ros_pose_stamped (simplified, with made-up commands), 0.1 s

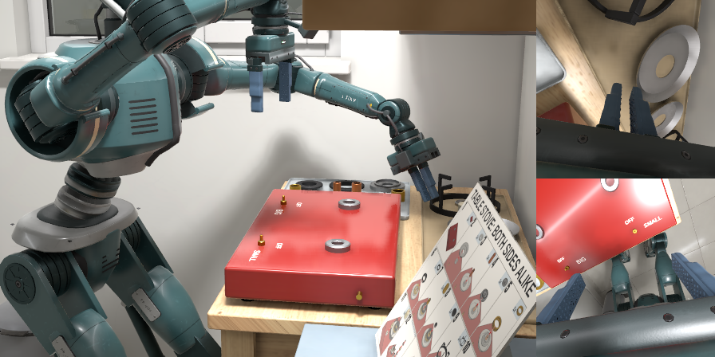R 352 26 350, 0 0 -100, 0 -100 0, 110. L 543 468 73, 48 -14 -87, 84 -24 50, 12. Base. Camera 986 -1323 602, -42 87 -26, 90 43 -1
right_pose: {position: {x: 0.3516, y: 0.0263, z: 0.3497}, orientation: {x: -1.000, y: 0.000, z: 0.000, w: 0.001}}
right_gripper: {position: 0.1100}
left_pose: {position: {x: 0.5431, y: 0.4679, z: 0.0730}, orientation: {x: 0.771, y: 0.583, z: 0.154, w: 0.205}}
left_gripper: {position: 0.0120}
base: {forward: 0.0000, left: 0.0000, turn_left: 0.000}

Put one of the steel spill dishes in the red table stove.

left_pose: {position: {x: 0.5571, y: 0.4709, z: 0.0730}, orientation: {x: 0.771, y: 0.583, z: 0.154, w: 0.205}}
left_gripper: {position: 0.0125}
base: {forward: -0.0001, left: 0.0000, turn_left: 0.000}
